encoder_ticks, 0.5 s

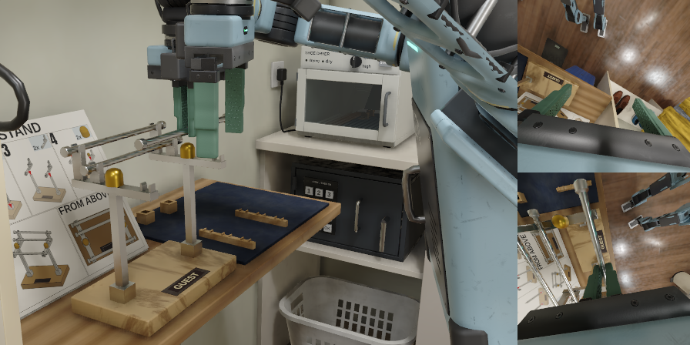R joints 109 17 -83 94 99 -99 5, 430 -31 286, -1 0 -100, -96 29 1, 9. L joints 140 51 -105 127 -61 88 -108, 321 206 334, 0 0 -100, 0 100 0, 110. Torso joints 504. Base. Camera 181 787 462, 16 -95 -28, -98 -17 2
3284,2243,1106,3117,3171,924,2100,9,3642,2624,848,3491,1349,3053,824,110,504,0,0,2048

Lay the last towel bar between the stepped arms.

3262,2247,1094,3124,3150,940,2100,0,3642,2624,848,3491,1349,3052,824,110,503,0,0,2048
